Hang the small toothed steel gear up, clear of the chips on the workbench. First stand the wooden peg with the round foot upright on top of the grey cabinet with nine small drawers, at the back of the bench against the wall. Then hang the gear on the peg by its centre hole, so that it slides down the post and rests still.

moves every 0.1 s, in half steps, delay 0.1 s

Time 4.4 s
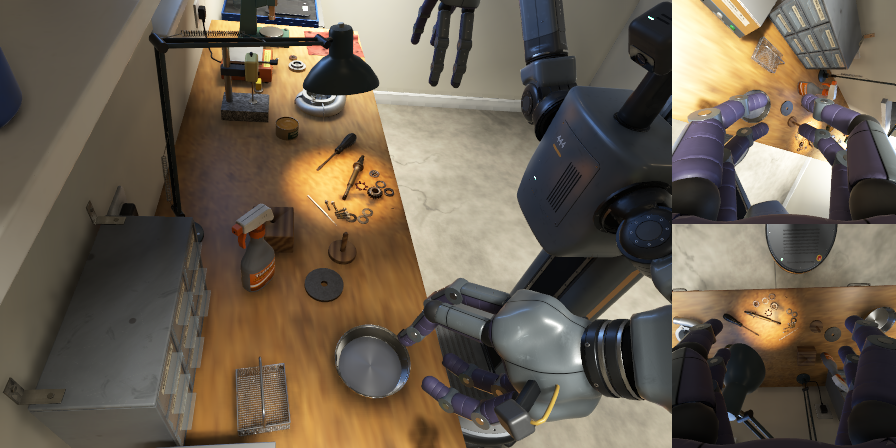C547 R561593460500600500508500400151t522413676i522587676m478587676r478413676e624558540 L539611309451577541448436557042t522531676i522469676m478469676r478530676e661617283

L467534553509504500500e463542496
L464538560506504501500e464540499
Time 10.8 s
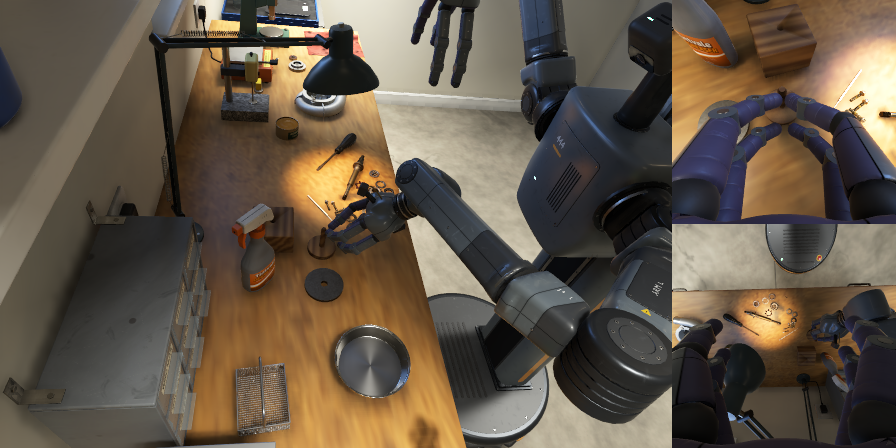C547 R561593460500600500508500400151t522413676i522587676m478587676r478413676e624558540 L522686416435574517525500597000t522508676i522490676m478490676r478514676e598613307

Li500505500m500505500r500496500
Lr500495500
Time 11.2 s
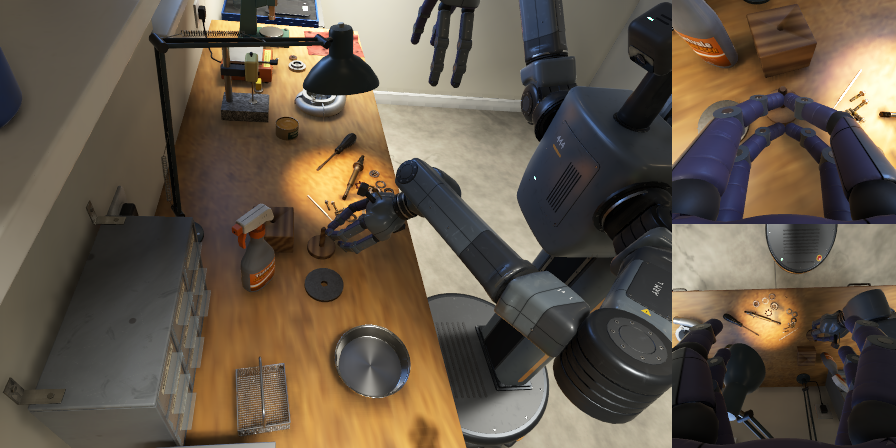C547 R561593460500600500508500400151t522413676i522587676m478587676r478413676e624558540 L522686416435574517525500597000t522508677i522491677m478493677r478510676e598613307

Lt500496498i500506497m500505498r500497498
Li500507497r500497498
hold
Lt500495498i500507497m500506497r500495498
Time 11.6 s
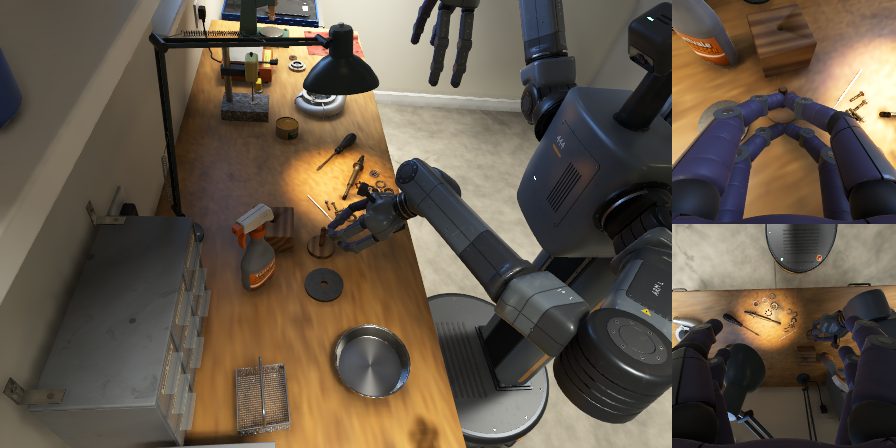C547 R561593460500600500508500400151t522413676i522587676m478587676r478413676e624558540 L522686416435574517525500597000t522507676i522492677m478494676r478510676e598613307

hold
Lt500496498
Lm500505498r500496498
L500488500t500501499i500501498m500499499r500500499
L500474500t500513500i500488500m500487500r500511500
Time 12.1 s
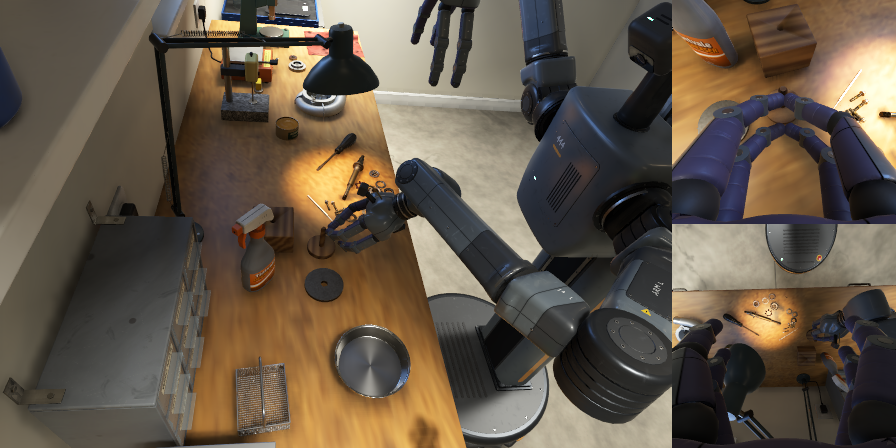C547 R561593460500600500508500400151t522413676i522587676m478587676r478413676e624558540 L522685416435574517525500597000t522508676i522492676m478494676r478510676e598613307

L497462501t500522500i500478500m500477500r500519500
L493458501t500521500i500478500m500478500r500519500
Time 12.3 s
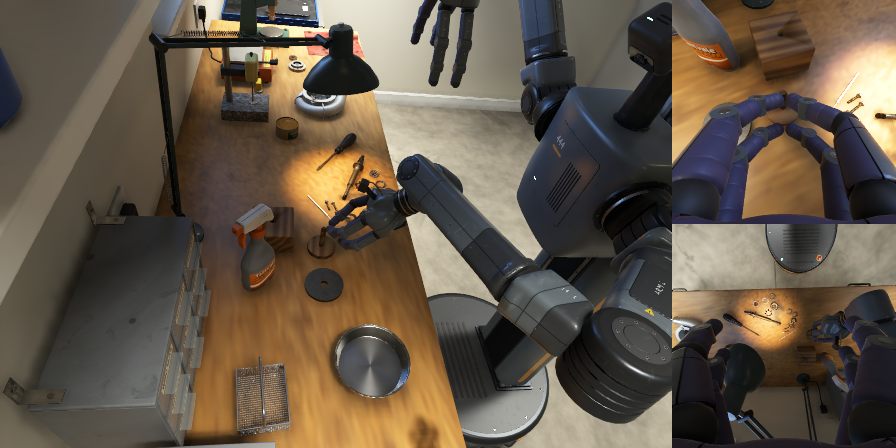C547 R561593460500600500508500400151t522413676i522587676m478587676r478413676e624558540 L522681416435574517525500597018t522519676i522483676m478484676r478518676e599612306

L480462503e499480506
L469472506t500504500i500494500
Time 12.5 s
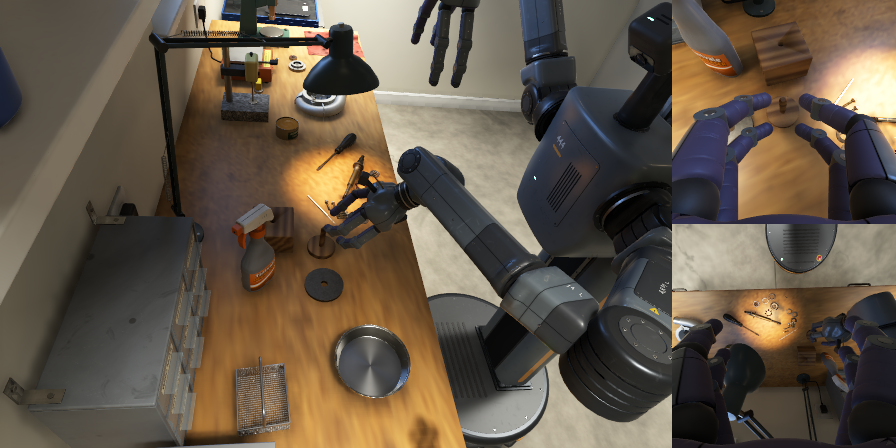C547 R561593460500600500508500400151t522413676i522587676m478587676r478413676e624559540 L520676416435574516525500597041t522531676i522471676m478472676r478529675e599610307

L461486509
L457496509t500499500i500501500
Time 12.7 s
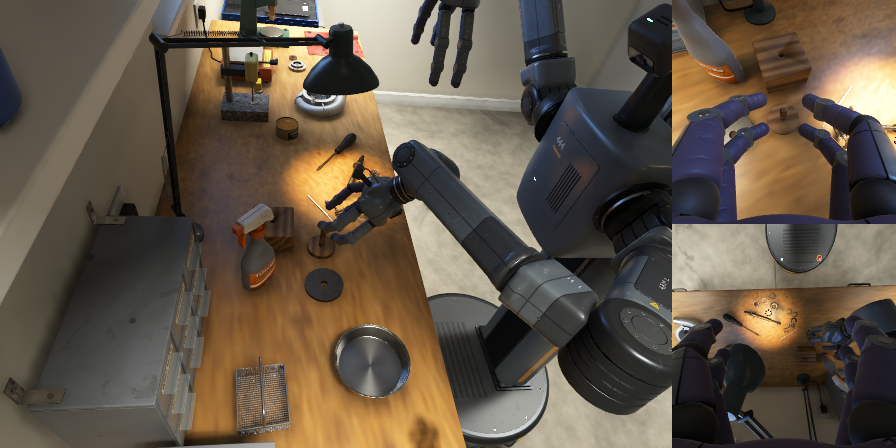C547 R561593460500600500508500400151t522413676i522587676m478587676r478413676e624559540 L516675417435574516525500597044t522531676i522469676m478470676r478531675e597609309

L462500507i500501500
L472500506
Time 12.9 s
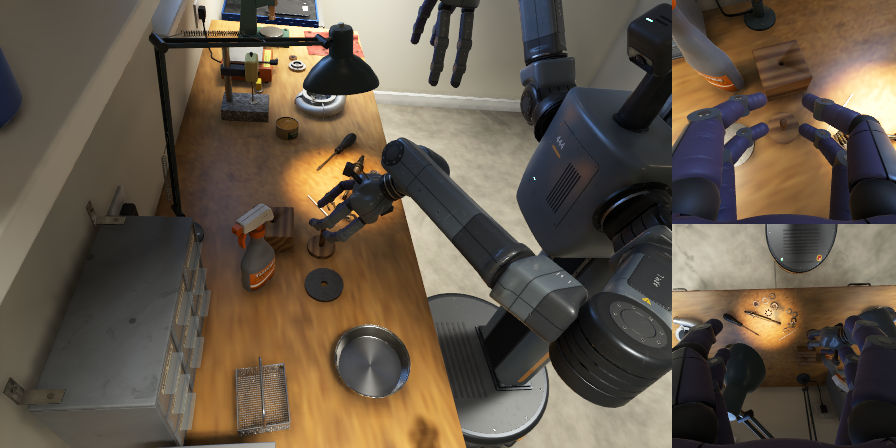C547 R561593460500600500508500400151t522413676i522587676m478587676r478413676e624559540 L511675418435575516525500597042t522531676i522469676m478469676r478531675e595609311

L486500501
L496500500
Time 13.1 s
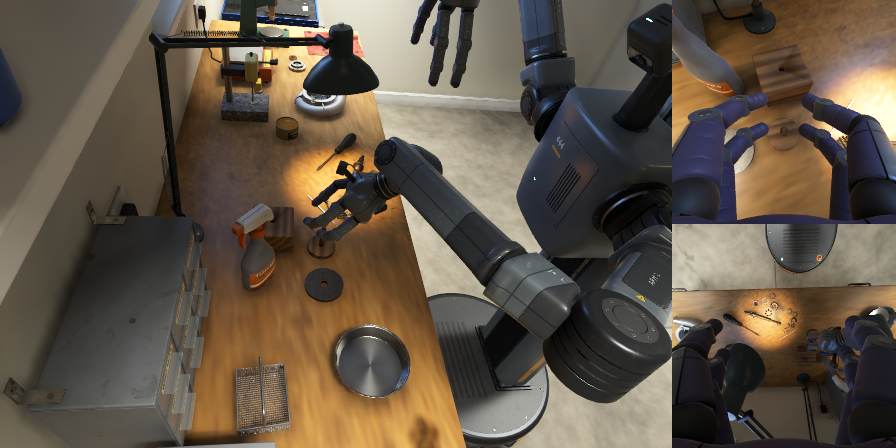C547 R561593460500600500508500400151t522413676i522587676m478587676r478413676e624559540 L509675418435575516525500597042t522531676i522470676m478469676r478531675e594610311

hold
hold
L500512500t500497500i500503500m500502501r500498501
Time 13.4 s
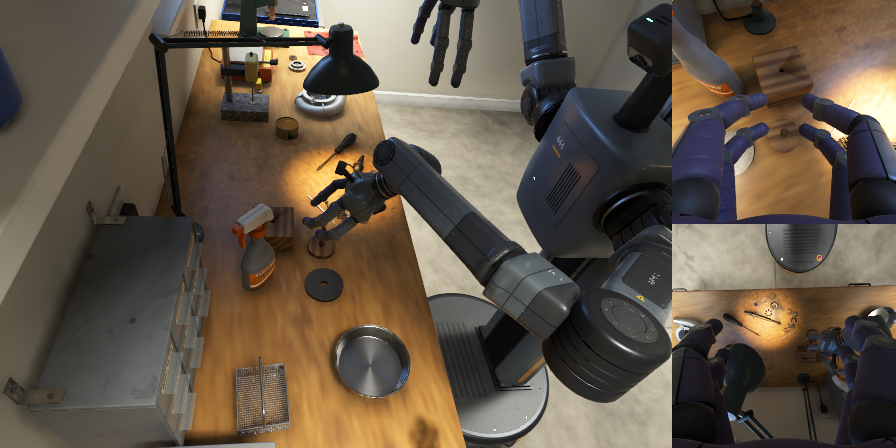C547 R561593460500600500508500400151t522413676i522587676m478587676r478413676e624559540 L509675418435574516525500597042t522531676i522470676m478469676r478531675e594610311

L502524501t500495500i500505500m500504501r500496501
L502532501t500495500i500505500m500505500r500496500
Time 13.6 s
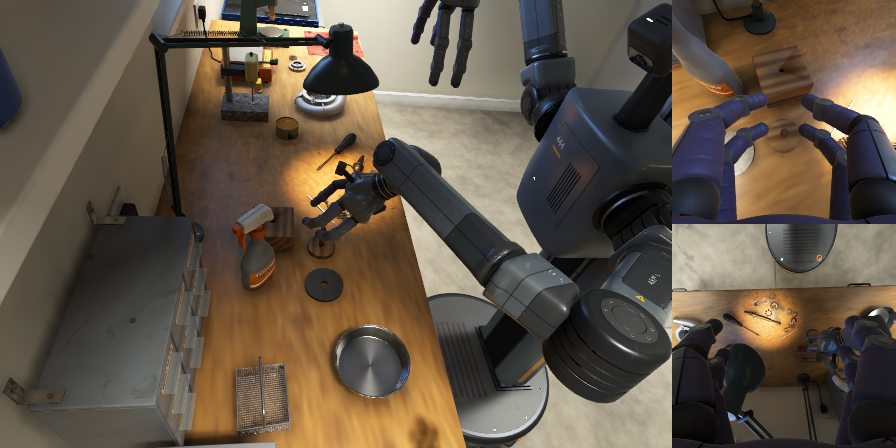C547 R561593460500600500508500400151t522413676i522587676m478587676r478413676e624559540 L509677418435574516525500597039t522529676i522471676m478470676r478530676e594611311

L503534499t500495500i500505500m500506500r500494500
L503530499t500495500i500505500m500506500r500494500
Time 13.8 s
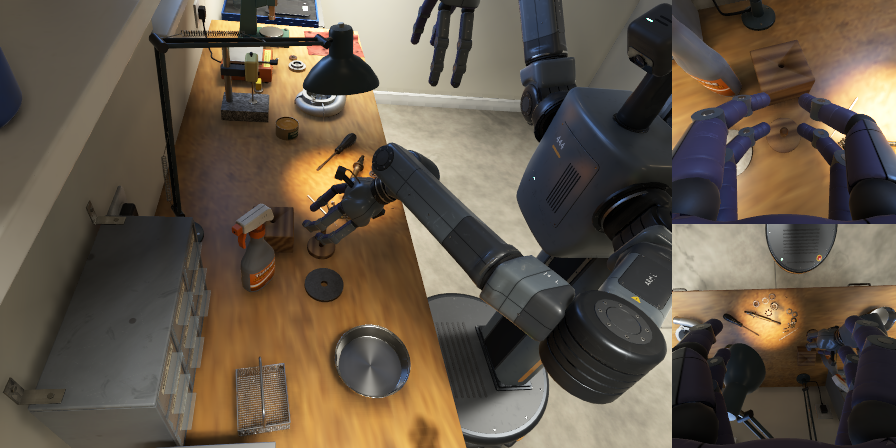C547 R561593460500600500508500400151t522413676i522587676m478587676r478413676e624559540 L509680418435574517525500597032t522525676i522474676m478473676r478527676e593612312

L503522499t500495500i500505500m500505500r500495500
L500514500t500495500i500505500m500506500r500494500
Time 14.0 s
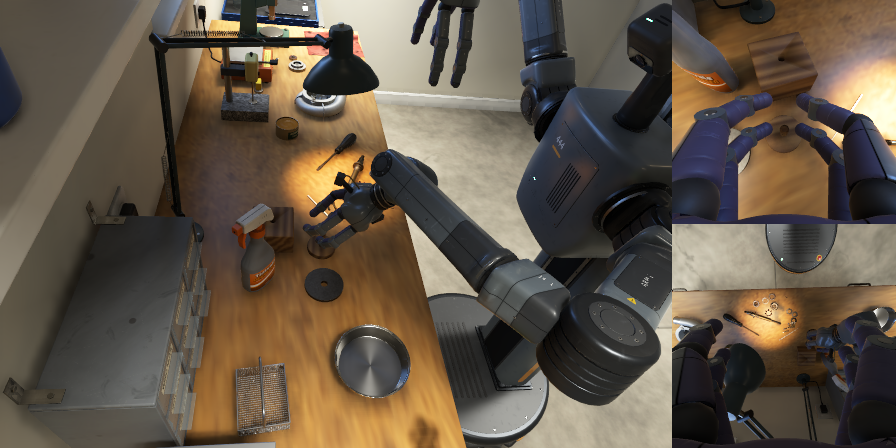C547 R561593460500600500508500400151t522413676i522587676m478587676r478413676e624559540 L510683418435574517525500597026t522522676i522477676m478477676r478524676e593613312

L500508500t500495500i500505500m500506500r500494500
Lt500495500i500505500m500506500r500495500
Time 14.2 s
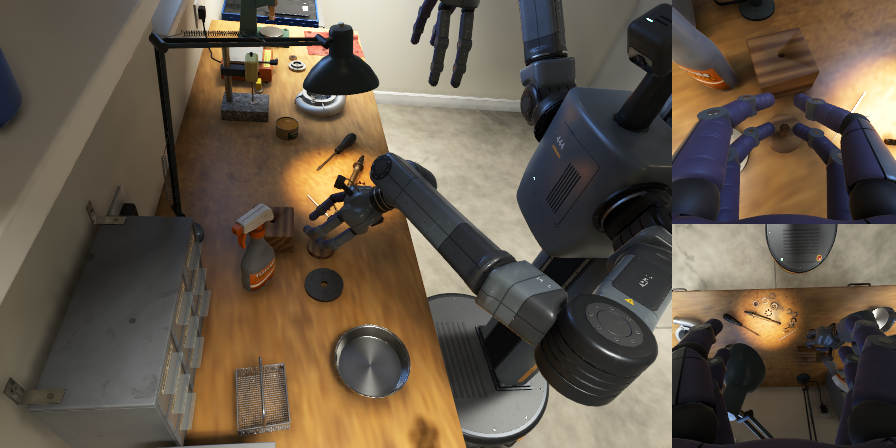C547 R561593460500600500508500400151t522413676i522587676m478587676r478413676e624559540 L510685418435574517525500597020t522519676i522480676m478480676r478520676e593614312

Lt500495500i500505500m500506500r500494500
L500500500t500495500i500505500m500506500r500494500
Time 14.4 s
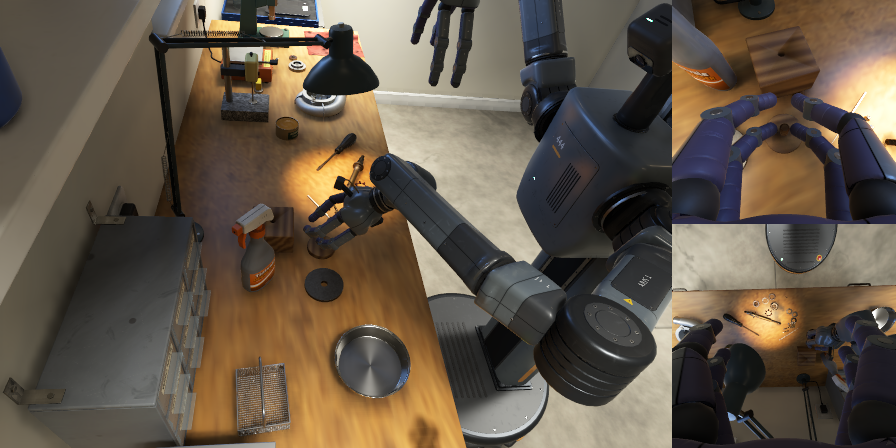C547 R561593460500600500508500400151t522413676i522587676m478587676r478413676e624559540 L510685418435574517525500597014t522516676i522483676m478484676r478517676e593614312

Lt500495500i500505500m500506500r500494500
Lt500495500i500505500m500501499r500499499
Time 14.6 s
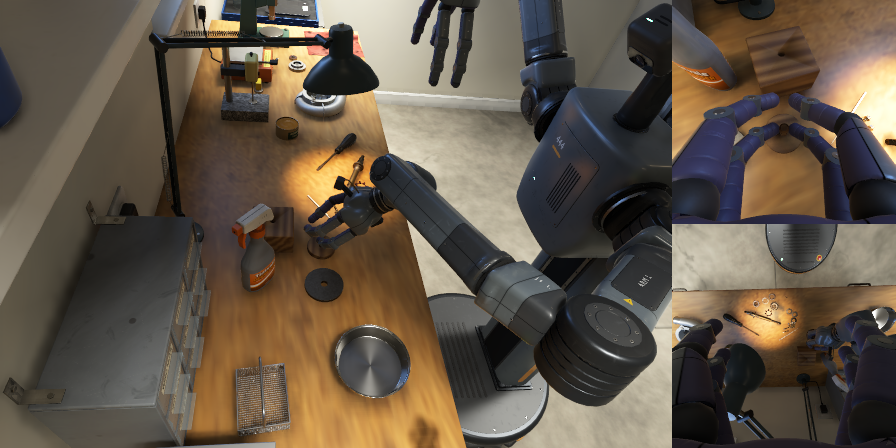C547 R561593460500600500508500400151t522413676i522587676m478587676r478413676e624559540 L510685418435574517525500597008t522513676i522486676m478486677r478515677e593614312

Lt500495500i500505500r500500499
Lt500495500i500506500
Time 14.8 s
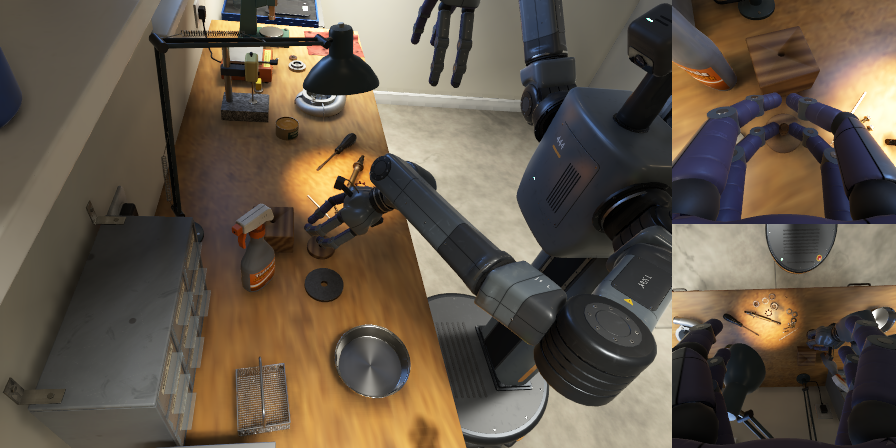C547 R561593460500600500508500400151t522413676i522587676m478587676r478413676e624559540 L510685418435574517525500597002t522509676i522489676m478486677r478515677e593614312

Lt500498499i500503498m500505498r500495498
Lt500493496i500512494m500515494r500485494
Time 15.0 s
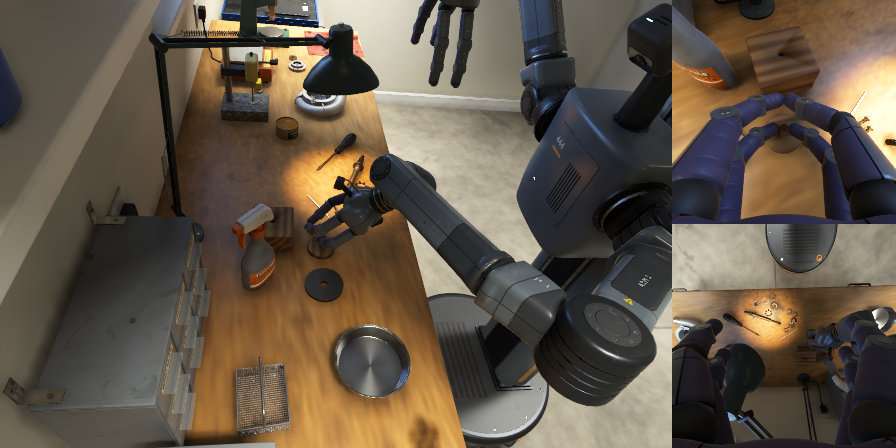C547 R561593460500600500508500400151t522413676i522587676m478587676r478413676e624559540 L510685418435574517525500597000t522507676i522491677m478485676r478516676e593614312

Lt500498498i500504497m500507498r500493498
Li500503499
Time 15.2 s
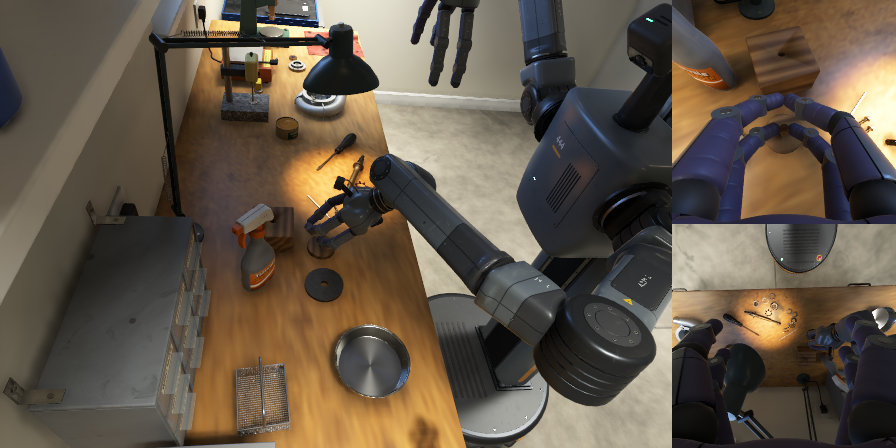C547 R561593460500600500508500400151t522413676i522587676m478587676r478413676e624559540 L510685418435574517525500597000t522507675i522492675m478487676r478514676e593614312

hold
hold
L500482500
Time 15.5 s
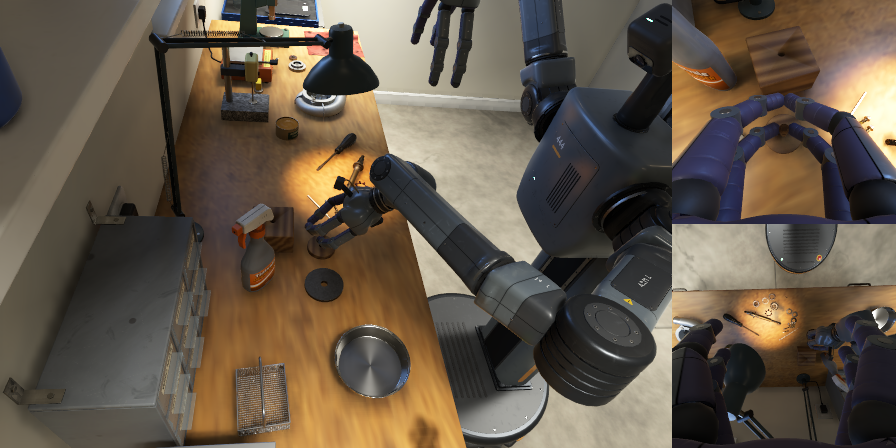C547 R561593460500600500508500400151t522413676i522587676m478587676r478413676e624559540 L510685418435574517525500597000t522508675i522491675m478486676r478515676e593614312

L499460497500498500500e505478498
L497432496
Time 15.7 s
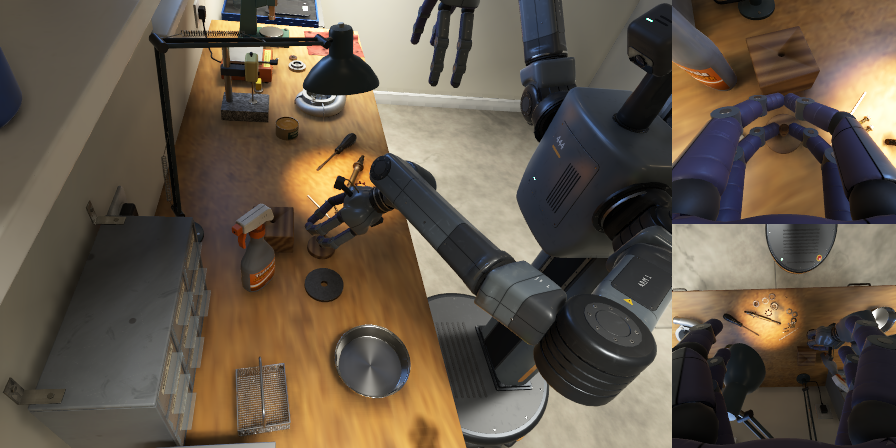C547 R561593460500600500508500400151t522413676i522587676m478587676r478413676e624559540 L510682418435574517524500597000t522508675i522491675m478486676r478515676e593612312

L497412496500498500500
L493402492500496500500
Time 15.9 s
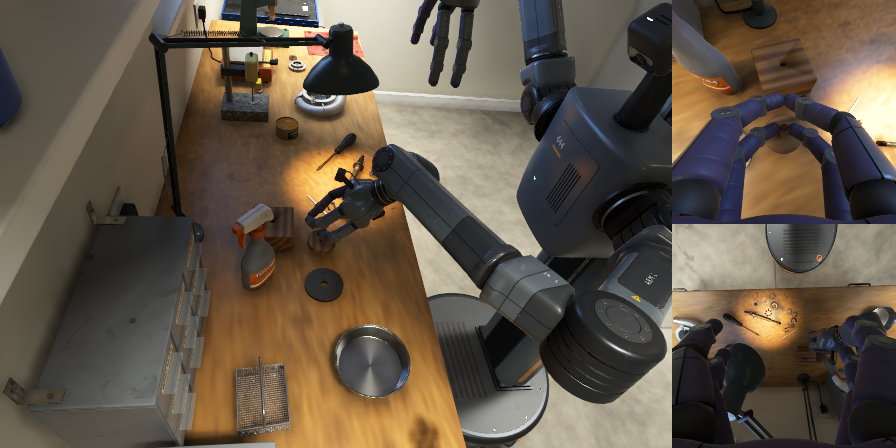C547 R561593460500600500508500400151t522413676i522587676m478587676r478413676e624559540 L509674418435574516524500597000t522508675i522491675m478486676r478515676e595608311

L490398485498496499500
L484398475498496499500
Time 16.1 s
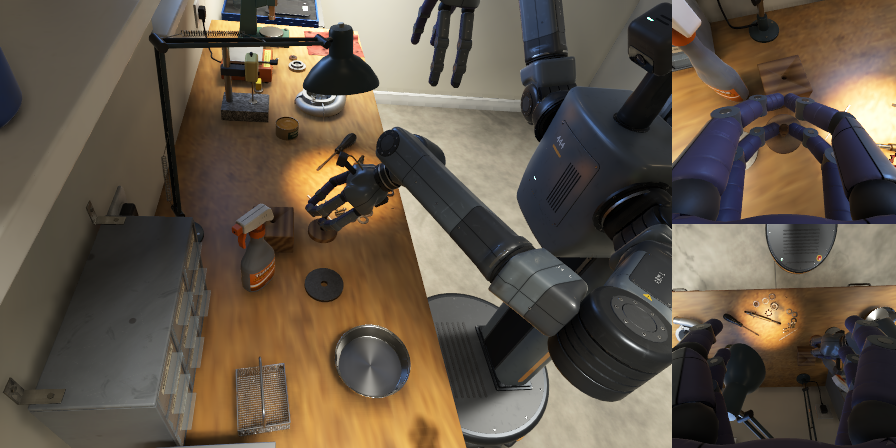C547 R561593460500600500508500400151t522413676i522587676m478587676r478413676e624559540 L508663417435574515522500598000t522508675i522491675m478486676r478515676e596605311

L478402465500494500500e518470491
L471408456500494500500e519476490
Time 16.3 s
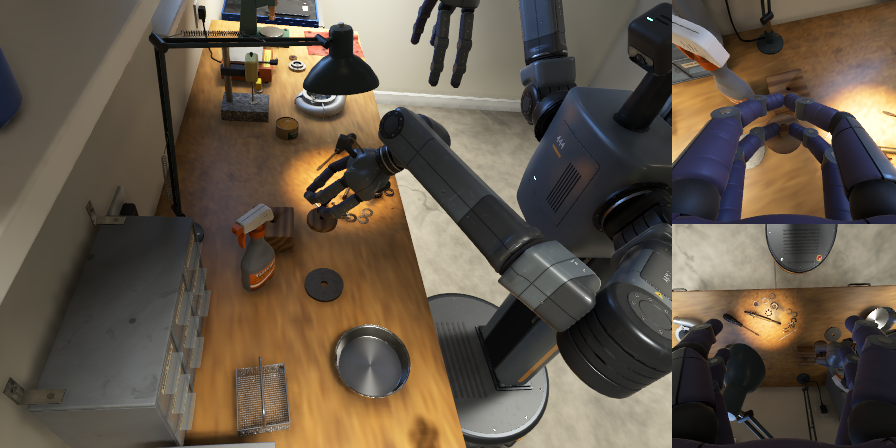C547 R561593460500600500508500400151t522413676i522587676m478587676r478413676e624558540 L506652414435574513521500598000t522508675i522491675m478486676r478515676e598602310

L467412446500494500500e519480490
L464420440500494500500e519484490
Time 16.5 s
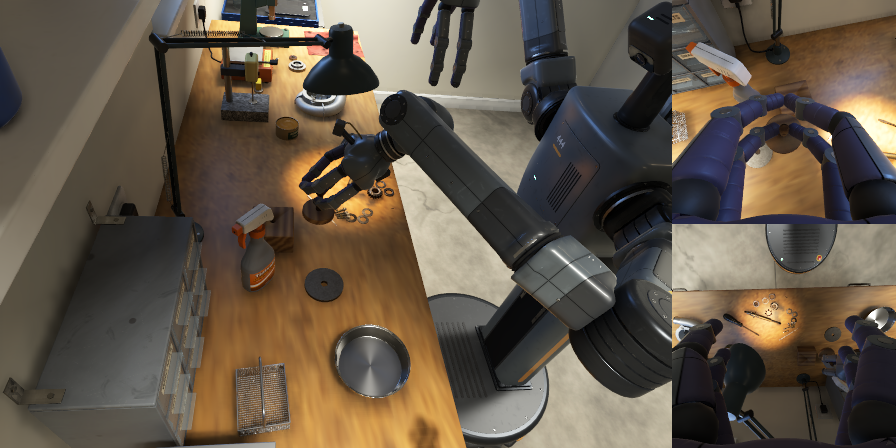C547 R561593460500600500508500400151t522413676i522587676m478587676r478413676e624558540 L503642408434574512518500598000t522508675i522491675m478486676r478515676e600600309

L459426436500492500500
L457432432500492500500
